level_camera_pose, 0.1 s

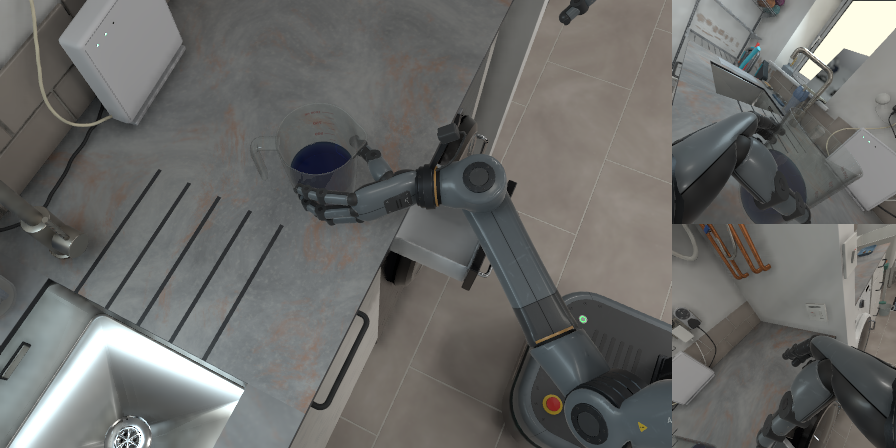R 271 637 618, -83 54 -13, -1 23 97, 96, tips 17 -13 122, 29 106 124, 6 107 125, -18 107 121. L -50 794 437, -72 25 64, 66 0 75, 96, tips 16 12 122, 29 -106 123, 6 -104 125, -17 -99 121. Camera 1799, -5 92 40, 100 5 0
R568659405417554487499523597096t500500500i500500500m500500500r500500500 L487698359428525564566500575096t500500500i500500500m500500500r500500500

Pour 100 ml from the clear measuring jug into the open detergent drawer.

R568659405417554487500523597096 L488698357438525574577501564085t500474502i498536503m500528499r500507501
